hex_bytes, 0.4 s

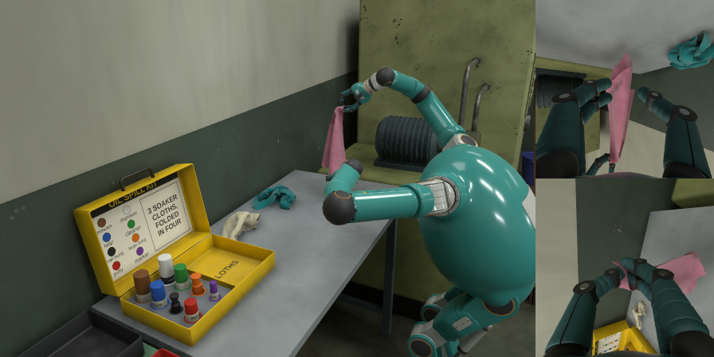R 290 388 1771, -63 57 53, 60 79 -13, 0, tips 0 -4 145, 12 2 147, -12 4 146. L 249 630 1537, -4 52 86, -100 -5 -1, 35, tips 0 27 145, 12 -26 147, -12 -25 146. Base. Camera 1643, -2 37 93, 100 6 0

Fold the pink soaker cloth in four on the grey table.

85B73579C86E8367C8FFF8008008008008008008008008007D47A28377ED76675CB8D800800800800800800800800800800800800
